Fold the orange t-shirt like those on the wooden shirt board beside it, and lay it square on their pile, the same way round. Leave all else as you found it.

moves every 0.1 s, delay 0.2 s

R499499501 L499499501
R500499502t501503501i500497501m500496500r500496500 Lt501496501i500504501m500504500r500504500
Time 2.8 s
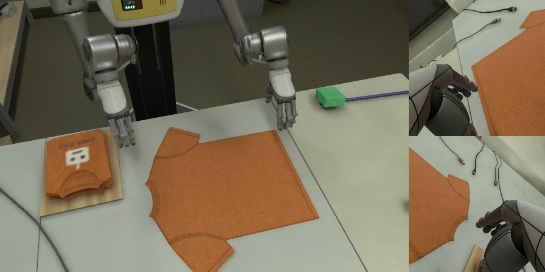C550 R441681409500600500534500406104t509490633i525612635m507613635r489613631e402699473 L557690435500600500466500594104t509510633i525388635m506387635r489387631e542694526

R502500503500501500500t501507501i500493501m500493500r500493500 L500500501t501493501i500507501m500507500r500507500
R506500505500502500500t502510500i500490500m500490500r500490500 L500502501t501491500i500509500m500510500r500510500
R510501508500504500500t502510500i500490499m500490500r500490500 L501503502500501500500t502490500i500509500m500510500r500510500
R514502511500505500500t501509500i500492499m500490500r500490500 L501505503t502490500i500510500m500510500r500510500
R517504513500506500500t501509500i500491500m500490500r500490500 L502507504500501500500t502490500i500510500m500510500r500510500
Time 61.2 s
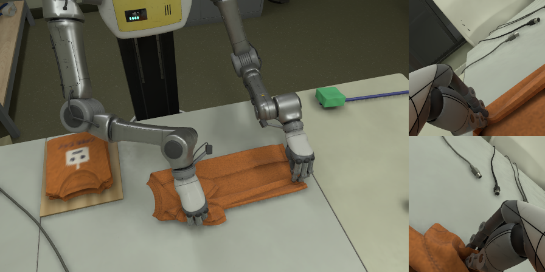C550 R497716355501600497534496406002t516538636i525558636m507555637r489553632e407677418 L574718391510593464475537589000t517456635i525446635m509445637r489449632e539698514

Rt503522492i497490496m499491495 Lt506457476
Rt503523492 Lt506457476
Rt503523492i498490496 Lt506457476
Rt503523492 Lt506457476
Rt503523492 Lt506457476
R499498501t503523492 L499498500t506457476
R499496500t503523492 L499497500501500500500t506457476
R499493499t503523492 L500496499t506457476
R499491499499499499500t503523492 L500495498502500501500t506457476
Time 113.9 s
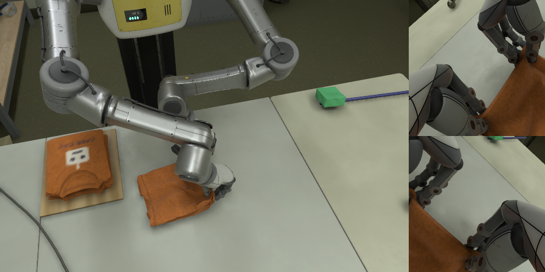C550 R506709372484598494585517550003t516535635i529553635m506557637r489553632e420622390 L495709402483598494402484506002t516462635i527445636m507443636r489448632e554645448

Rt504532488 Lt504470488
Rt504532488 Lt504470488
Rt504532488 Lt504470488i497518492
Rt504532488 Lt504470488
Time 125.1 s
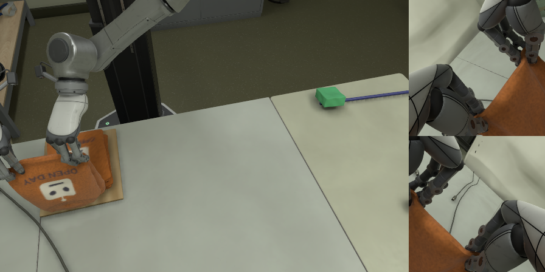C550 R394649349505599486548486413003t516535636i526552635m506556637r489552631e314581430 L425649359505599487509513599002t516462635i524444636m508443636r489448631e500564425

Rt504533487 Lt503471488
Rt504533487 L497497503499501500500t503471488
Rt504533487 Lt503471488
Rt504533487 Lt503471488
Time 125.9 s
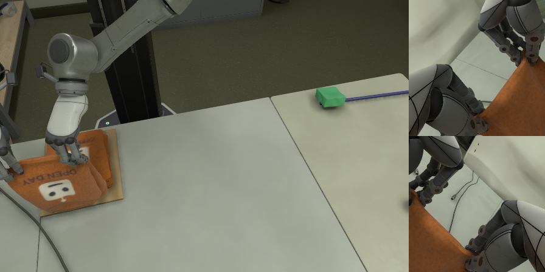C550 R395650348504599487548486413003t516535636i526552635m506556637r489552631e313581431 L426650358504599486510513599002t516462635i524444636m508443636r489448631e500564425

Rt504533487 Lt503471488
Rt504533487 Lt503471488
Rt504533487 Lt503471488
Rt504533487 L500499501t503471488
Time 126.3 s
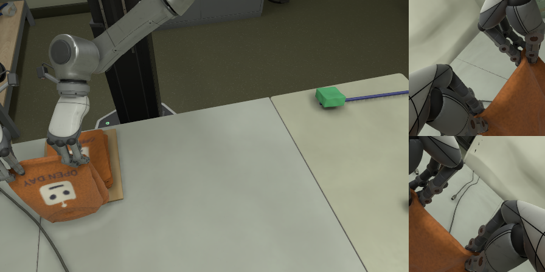C550 R395650348504599487548486413003t516535636i526552635m506556637r489552631e313581430 L426650358504599487510513599002t516462635i524444636m508443636r489448631e500564425

Rt504533487 Lt503471488
Rt504533487 Lt503471488
Rt504533487 Lt503471488
Rt504533487 Lt503471488
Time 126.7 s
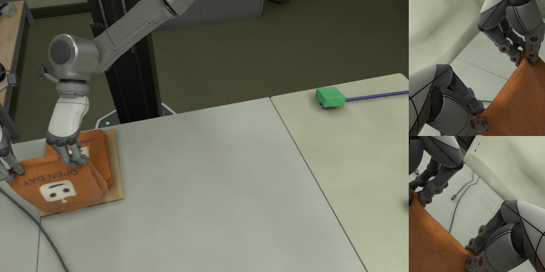C550 R395650348504599487548486413003t516535636i526552635m506556637r489552631e313581430 L426650358504599487510513599002t516462635i524444636m508443636r489448631e500564425

Rt504533487 Lt503471488
Rt504533487 Lt503471488
Rt504533487 Lt503471488
Rt504533487 Lt503471488
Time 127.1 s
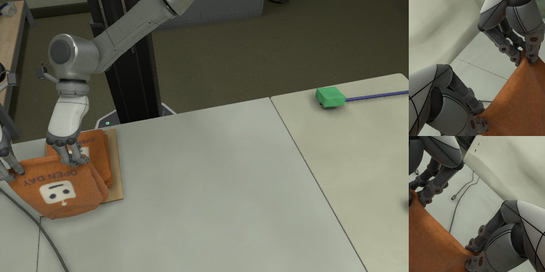C550 R395650348504599487548486413003t516535636i526552635m506556637r489552631e313581430 L426650358504599487510513599002t516462635i524444636m508443636r489448631e500564425

Rt504533487 Lt503471488
Rt504533487 Lt503471488
Rt504533487 Lt503471488
Rt504533487 Lt503471488
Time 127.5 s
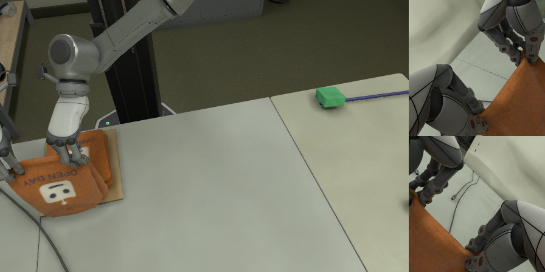C550 R395650348504599487548486413003t516535636i526552635m506556637r489552631e313581430 L426650358504599487510513599002t516462635i524444636m508443636r489448631e500564425

Rt504533487 Lt503471488
Rt504533487 Lt503471488
Rt504533487 Lt503471488
Rt504533487 Lt503471488
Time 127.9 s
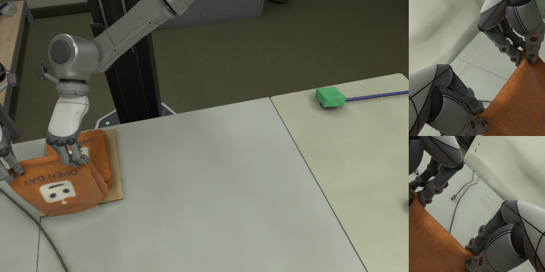C550 R395650348504599487548486413003t516535636i526552635m506556637r489552631e313581430 L426650358504599487510513599002t516462635i524444636m508443636r489448631e500564425

Rt504533487 Lt503471488
Rt504533487 Lt503471488
Rt504533487 Lt503471488
Rt504533487 Lt503471488
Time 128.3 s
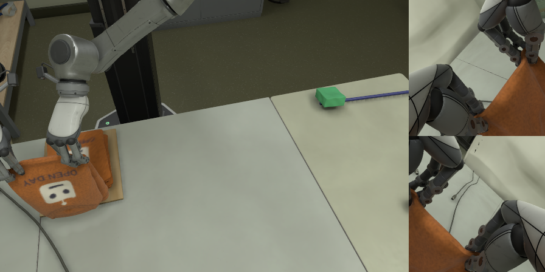C550 R395650348504599487548486413003t516535636i526552635m506556637r489552631e313581430 L426650358504599487510513599002t516462635i524444636m508443636r489448631e500564425

Rt504533487 Lt503471488
Rt504533487 Lt503471488
Rt504533487 Lt503471488
R500500502t504533487 L501500501t503471488
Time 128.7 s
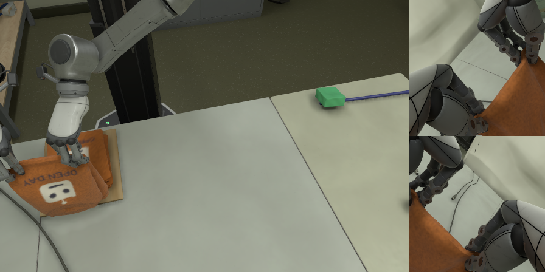C550 R395650348504599487548486413003t516535636i526552635m506556637r489552631e313581430 L426650358504599487510513599002t516462635i524444636m508443636r489448631e500564425

R500501502t504533487 L501501502t503471488
R500504502t504533487 L500504502t503471488
R500506502t504533487 L500506502t503471488
R500509502499500500500t504533487 L500509503499500500500t503471488
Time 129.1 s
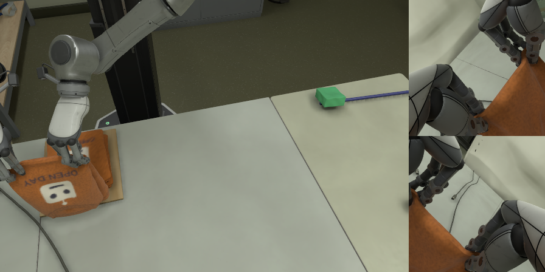C550 R395650348504599487548486413003t516535636i526552635m506556637r489552631e313581430 L426650358504599487510513599002t516462635i524444636m508443636r489448631e500565425

R499510503t504533487 L500510504t503471488
R499512505499500499500t504533487 L500512505498500500500t503471488
R499512506498500499500t504533487 L500513506t503471488
R498512508t504533487 L499512508498500499500t503471488
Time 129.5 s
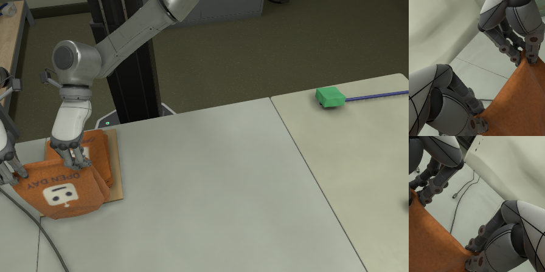C550 R395654348504599486548486413003t516535636i526552635m506556637r489552631e314584431 L426654358504599486510514599002t516462635i524444636m508443636r489448631e499568426

R498510509498500500500t504533487 L498509509498500499500t503471488e494509500
R497507512497500499500t504533487 L497508512498500499500t503471488e497506501
R496505515497500499500t504533487 L496505515497500499500t503471488
R494503518497500499500t504533487 L495503518497500499500t503471488
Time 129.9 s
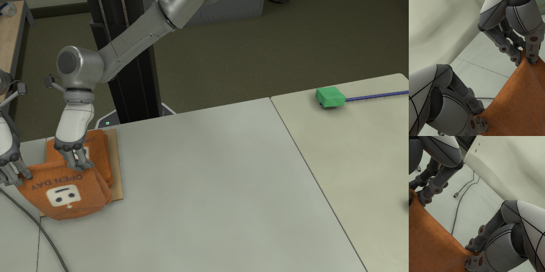C550 R395659351505599484548484414003t516535636i526552635m506556637r489552631e313590434 L426659361505598483509516598002t516462635i524444636m508443636r489448631e499573427

R494503520497500499500t504533487 L494502520497500499500t503471488
R494503520497500499500t504533487 L494503521497500499500t503471488
R494503519497500499500t504533487 L494503520497500499500t503471488
R494503519496500499500t504533487 L495503519496500499500t503471488e496508501
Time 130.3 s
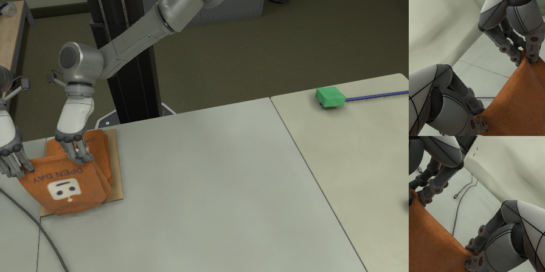C550 R393661358507598479548478415003t516535636i526552635m506556637r489552631e308595440 L423661368506598479509520597002t516461635i524444636m508443636r489448631e499576428

R495503518496500498500t504533487e490512515 L495503518496500499500t503471488e495507501
R495504518496500498500t504533487 L496503518496500498500t503471488
R495503518496500499500t504533487 L495503518496500498500t503471488
R495503518495500499500t504533487 L495504518496500499500t503471488
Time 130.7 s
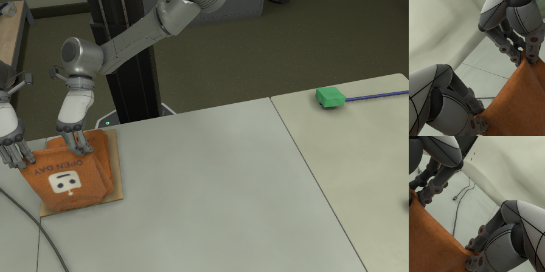C550 R390662365509596474547473416003t516535636i526552635m506556637r489552631e303601447 L421662375508596474510526596002t516462635i524444636m508443636r489448631e498580428

R495503517495500499500t504533487 L496504517496500499500t503471488
R495505516496500499500t504533487 L497505516496500498500t503471488
R496506516496500499500t504533487 L496505516496500498500t503471488e492509501
R496507515497499499500t504533487 L496507516496500499500t503471488e492509501
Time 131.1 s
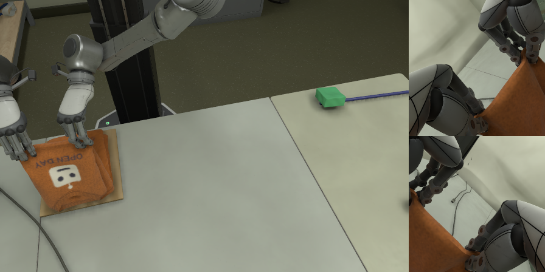C550 R388664371510594468547467418003t516535636i526552635m506556637r489552631e299607454 L419664382510594468510531595002t516462635i524444636m508443636r489448631e496584430

R496508515497500498500t504533487 L496508515497500499500t503471488
R496510514497500498500t504533487 L496510515497501499500t503471488
R496512515497500499500t504533487 L496511514497500499500t503471488
R496512514496500499500t504533487 L497512514497500499500t503471488
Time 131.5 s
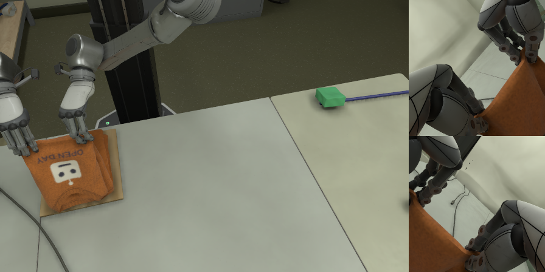C550 R386667377512592464546463419003t516535636i526552635m506556637r489552631e296612462 L417667387512592464511535593002t516462635i524444636m508443636r489448631e493589431

R497512514t504533487e501513518 L497513514497500499500t503471488
R497513514497500499500t504533487e502512518 L497513514497500499500t503471488
R496513514497500499500t504533487 L497513514497500499500t503471488
R496514514497500499500t504533487 L497513514497500499500t503471488
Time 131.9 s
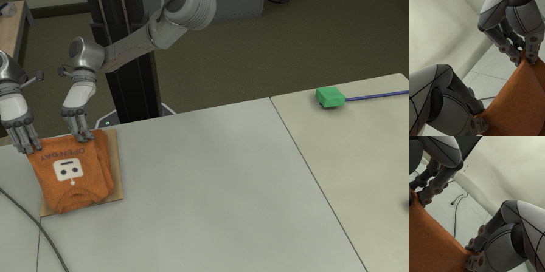C550 R385672382513591460546459421003t516535636i526552635m506556637r489552631e296618471 L415672392513591460511539592002t516462635i524444636m508443636r489448631e490595433

R496514513497500499500t504533487 L497514514497500499500t503471488
R497513514496500499500t504533487 L497513514497500499500t503471488e490513505
R496513514496500499500t504533487 L497513514496500499500t503471488e490512505
R496512513497500499500t504533487 L497512514497500499500t503471488
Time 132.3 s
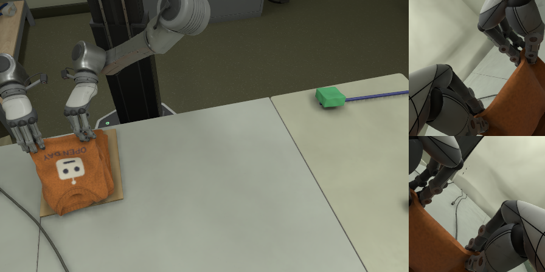C550 R383678388514589456545455423003t516535636i526552635m506556637r489552631e297624480 L414678398514589456512543590002t516461635i524444636m508443636r489448631e487601436

R497511513497500499500t504533487 L496511514497500499500t503471488
R497511514497500499500t504533487 L497512514497500499500t503471488
R496511514496500499500t504533487 L497512514497500499500t503471488
R496511514496500499500t504533487 L497512514497500499500t503471488
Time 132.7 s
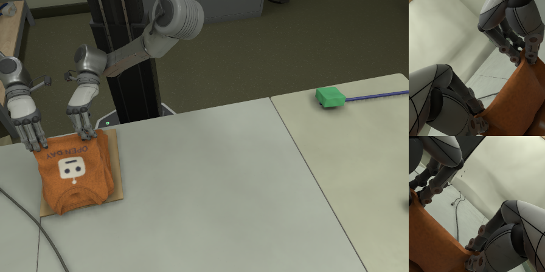C550 R381683393515587452544451425003t516535636i526552635m506556637r489552631e299630490 L412684403515586452513546588002t517461635i524443636m508443636r489448631e483607439

R496512514497500499500t504533487e515513528 L497512514497500499500t503471488
R497512514497500499500t504533487e516512527 L497511514496500499500t503471488
R497511513497500499500t504533487e511508521 L497512514497501499500t503471488
R496512514497500499500t504533487e497500507 L497512514497500499500t503471488
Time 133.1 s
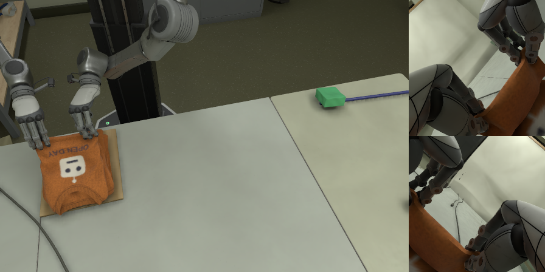C550 R380688398516584448544447427003t516535636i526552635m506556637r489552631e304636502 L410689408517584448513550586002t517461635i524443636m508443636r489448631e479613443

R496512514497500499500t504533487 L496512514497500499500t503471488
R496511513496499498500t504533487 L496512514497500499500t503471488
R496511513497499498500t504533487 L497511514497500499500t503471488e497517518
R496510513497499499500t504533487 L497511514496500499500t503471488e500521524
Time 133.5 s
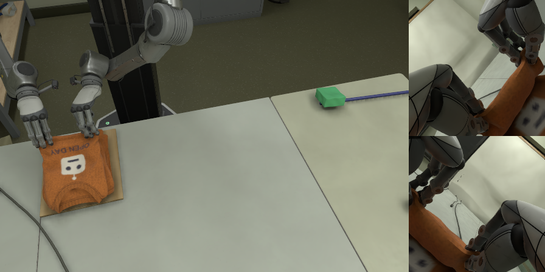C550 R378693403517582445543444429003t516535636i526552635m506556637r489552631e304637508 L409693413518582445514553583002t517461635i524443636m508443636r489448631e475618447

R497510514497500499500t504533487 L498512514t503471488e500521525
R497511514497500499500t504533487 L497511514497500500500t503471488e499519525
R497511513497500499500t504533487 L497511514496501500500t503471488e498518524
R497510512497500499500t504533487 L497511513496501499500t503471488e497516522
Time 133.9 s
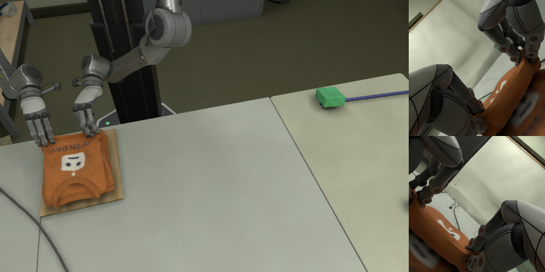C550 R376698408519579441542439432003t516535635i526552635m506556637r489552631e299633504 L407698418519579442515557581002t517461635i524443636m508443636r489448631e474626456

R497509511t504533487 L498510511497500499500t503471488e496512518
R498508510498500500500t504533487 L498508510t503471488e496510516
R498506508498500500500t504533487 L499507509498500500500t503471488e497508514
R499505507t504533487 L500505507t503471488e497506510
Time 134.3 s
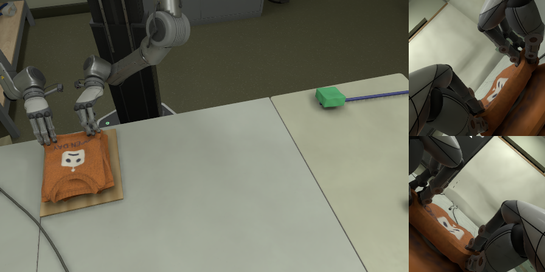C550 R375702413520576438541436435002t516535635i526552635m506556637r489552631e298633504 L406703423520576438516560578002t517461635i524443636m508443637r489448631e472632465

R499504506499499500500t504533487 L500504506t503471488
R500503504t504533487 L500502504499500500500t503471488
R500501502t504533487 L500502503t503471488
R500500502t504533487 Lt503471488
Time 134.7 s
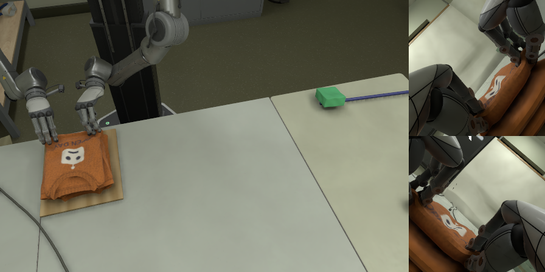C550 R374705415520574436541435437003t516535635i526552635m506556637r489552631e298633504 L405705425520575437516561577002t517461635i524443636m508443636r489448631e471635469

Rt504533487 L501500502t503471488
Rt504533487 Lt503471488
Rt504533487 Lt503471488
Rt504533487 Lt503471488
Rt504533487 Lt503471488
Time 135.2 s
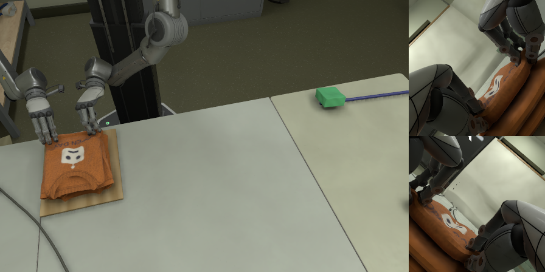C550 R374706416520575437541435437003t516535635i526552635m506556637r489552631e298633504 L405706426520574436516562577002t517461635i524443636m508443636r489448631e470635470

R501499501499500500500t504533487 Lt503471488
R500499502t504533487 L501499502499500500500t503471488
R500500504498500499500t504533487 L500500504498500499500t503471488
R500500505498500499500t504533487 L500500506498500499500t503471488e499505508
R500500506497500499500t504533487i494485493 L500500507497500499500t503471488e500506512
R500500507497500499500t504533487 L500500507497500499500t503471488e499506512
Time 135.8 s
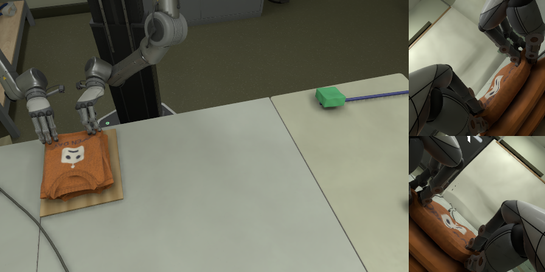C550 R374706416521573435541433438003t516535635i526552635m506556637r489552631e298633504 L404706427521573435516563576002t517461635i524443636m508443636r489448631e470636471

R500500507496500499500t504533487 L500501507496500499500t503471488
R500500507496499499500t504533487 L500501507496500499500t503471488
R500500506497499499500t504533487 L500500507497500499500t503471488
R500501505498500500500t504533487 L500500506497500499500t503471488e498504510
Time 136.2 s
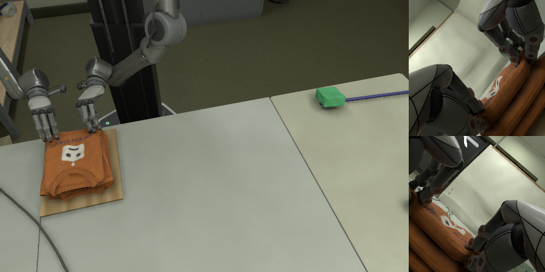C550 R374706419522569432539429441002t516535635i527552635m506556637r489552631e298633505 L404706429522570432517566573002t517461635i524443636m508443636r489448631e469638475

R500500504498500500500t504533487 L501500504t503471488e500504511
R500500504t504533487 L501500503t503471489e500504509
Rt504533487 L501500502t503471489
Rt504533488 L501500501499500500500t503471489
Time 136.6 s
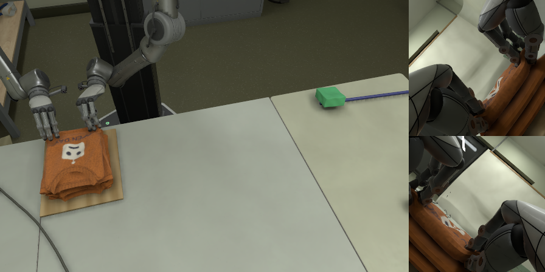C550 R373706420523567429539427444002t516535635i527552635m506556637r489552631e298633505 L404706431523567429518568571002t517461635i524443636m508443637r489448631e468640479

Rt504533487 Lt503471488
Rt504532488 Lt503471488
Rt504532488i494486494 Lt503471488
Rt502523492i496495498m501496497r500507501 Lt502481493i499511496m499504497r500494501
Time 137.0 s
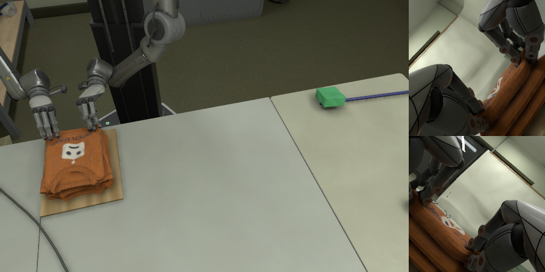C550 R373706420523567430539427444002t516536636i527552635m506556637r489552631e298633505 L404706431523567429518569570002t517461635i524443637m508443637r489448631e468640480

Rt499501497i501514502m501513499r500516501 L501499501t499502498i502491500m499487499r500484501
Rt497485498i504526500m500525499r500528502 Lt497519499i501478499m499478499r500473501
R501498500t497480499i501526500m499520499r500525499 Lt496523500i500475499m499482499r500475499
Ri500519497m500516499 Lt497519500i499481498m500485499
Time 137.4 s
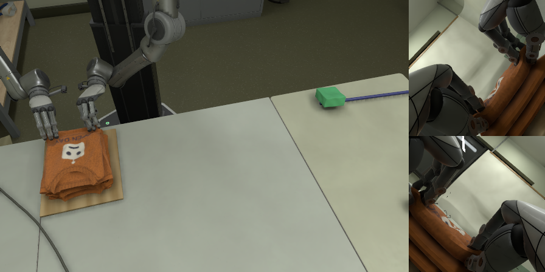C550 R373706421523567430539427444009t516536634i525560637m507564636r489564632e298633505 L404706431523566429518569570009t517462634i525438637m507435636r489437632e468640480

Rt498488500i500508498m500507499 Lt498515500i500493499m500493500
Rt498491500m500503500 Lt498514500i500499500
Rt499492501 Lt498514500
Rt499493501 Lt498513501
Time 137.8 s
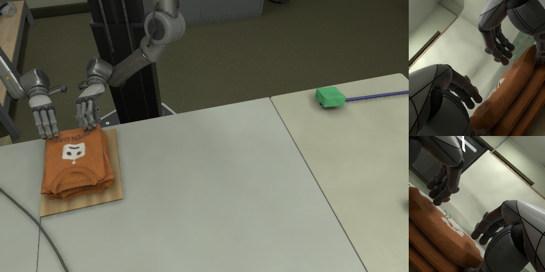C550 R373706421523567430539427444047t514520633i525584635m506584635r489584631e298633505 L404706431523566429518569570044t514476633i525416635m507416635r489416631e468640480

Lt498513501
Lt498513501
L502500501t498512501
R501499501 Lt498512501
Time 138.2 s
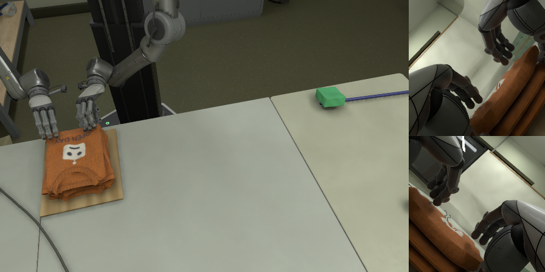C550 R373706420523567430539427444051t513516634i525584635m506584635r489584631e298633505 L404706431523566429518569570048t514481633i525416636m507416636r489416631e468640480

R501498501t499497500 L502500501
Rt500498500 L501499501
R501498501
R501497501t500501500 L501499501
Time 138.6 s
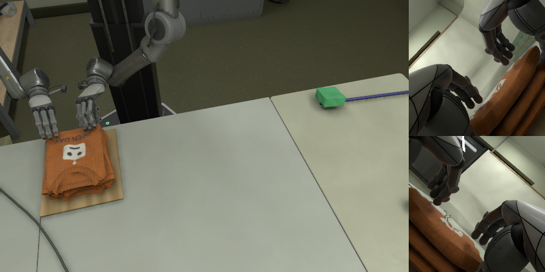C550 R373706421523567430539427444053t513514634i525584635m506584635r489584631e298633505 L404705431523567429518569570051t513483634i525416636m507416636r489416631e468640480

R500497501t500502500 L501499502
R500497503t501503500 L501498503t499508501
R500497505 L500498505501500501500
R499497506501500500500t500502500 L499497506t500497500
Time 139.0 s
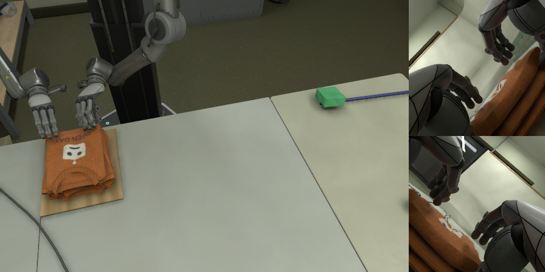C550 R373705421523567430539427444052t513515634i525584635m506584635r489584631e297633505 L404705431523567429518569570054t513486634i525416636m507416636r489416631e468640480

R499497507 L498497507501500500500t501492500
R499497507501500500500 L498497507501500500500t501492499
R498497508501500501500 L498497508502500501500
R498497509502500501500 L498498509502500501500
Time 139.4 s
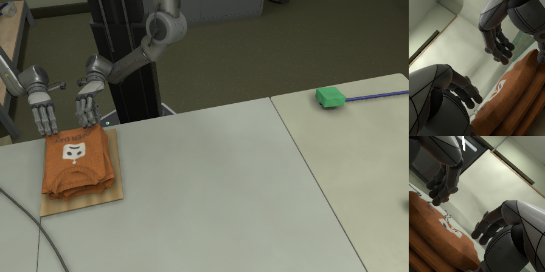C550 R372704423523568430539428443050t513517634i525584635m506584635r489584631e296632507 L403704433523568430518568571053t513486635i525416636m507416636r489416631e469640480

R498497511502500501500 L498498510502500501500t500499500e502503507
R498497511502500501500 L497497511502500501500e503504510
R497497511503500501500 L497497512503500501500e504504510
R497497511504500501500 L497496511503500501500e503502507
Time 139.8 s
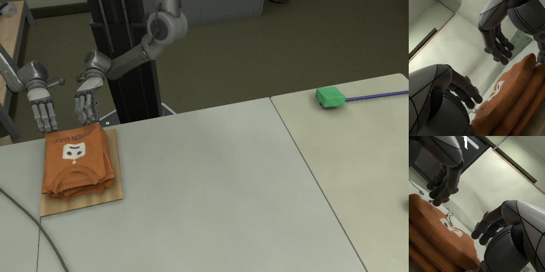C550 R371703427522570432540430441050t513518634i525584635m506584635r489584631e294631510 L402703437522570432517566574050t513482634i525416636m507416636r489416631e470641482

R497496510504500501500 L499497510503500501500
R499495507504500501500 L499495508504500502500
R499494506504500501500 L499494506505500502500
R499491505505500502500 L499491505506500502500
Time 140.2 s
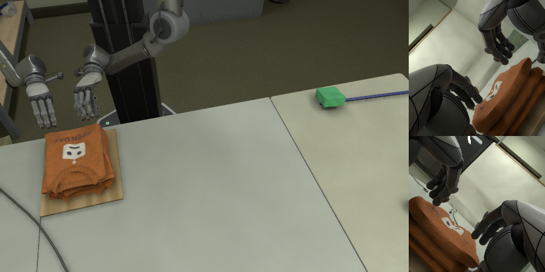C550 R369702431521574436541434437050t513518634i525584635m506584635r489584631e291629514 L400702441521574436516562576050t513482634i525416636m507416636r489416631e471642485

R499488505506500502500 L499489505506500502500
R500486504507500502500 L500486504506500502500
R500484505508500503500 L500484504507500502500
R500482503508500503500e509504533 L500481503508500503500
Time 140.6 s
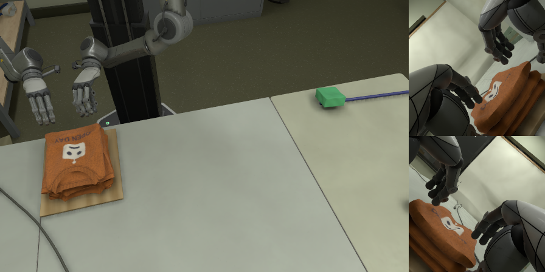C550 R369699432519579441543440433050t513518634i525584635m506584635r489584631e288628519 L399699443519579442514557581050t513482634i525416636m507416636r489416631e474642485

R501480503508500503500e517508538 L500480502509500503500
R501479502508500502500e510504523 L501481501509500503500
R502481501507500502500e492495496 L501483501508500503500
R501487500505501503500 L501488501506500502500
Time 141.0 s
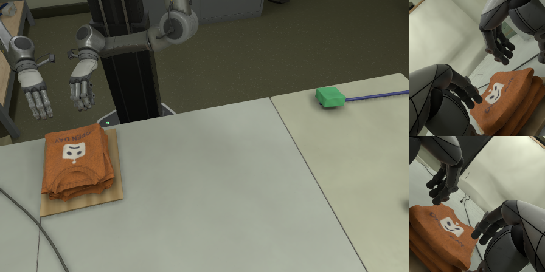C550 R368693434516586452545450426050t513518634i525584635m506584635r489584631e291629531 L399693444516586451512547587050t513482634i525416636m507416636r489416631e479640483

R500493500504501502500 L500492500
R500496501 L500496501501500500500
R500498502500500501500
L501499502
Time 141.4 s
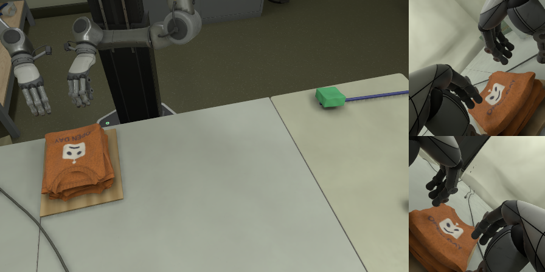C550 R368687434514591460546458422050t513518634i525584635m506584635r489584631e287626527 L399687445513590459511540591050t513482634i525416636m507416636r489416631e482640482

R502499501
hold
hold
hold
